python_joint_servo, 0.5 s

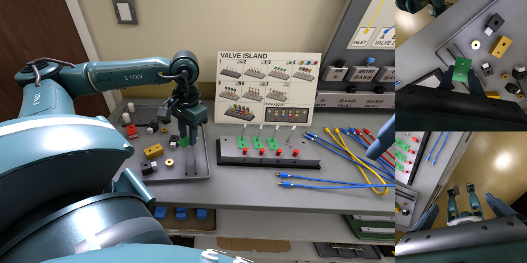R joints 126 25 -89 103 -55 98 -99, 349 -51 1206, 0 0 -100, 0 -100 0, 110. L joints 93 85 -86 127 -85 96 42, 330 350 1017, -1 0 -100, 0 100 0, 33. Torso joints 417. Base. Head 46 40. Camera 89 61 1354, 54 55 -64, 72 -70 0
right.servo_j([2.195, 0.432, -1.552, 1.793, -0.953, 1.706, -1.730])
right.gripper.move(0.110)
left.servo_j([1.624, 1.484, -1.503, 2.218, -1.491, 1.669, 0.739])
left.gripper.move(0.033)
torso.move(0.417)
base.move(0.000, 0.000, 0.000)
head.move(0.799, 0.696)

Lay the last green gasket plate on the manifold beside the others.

right.servo_j([2.198, 0.430, -1.549, 1.786, -0.949, 1.711, -1.732])
left.servo_j([1.707, 1.049, -1.553, 1.894, -1.461, 1.676, 1.119])
left.gripper.move(0.000)
torso.move(0.414)
head.move(0.797, 0.696)
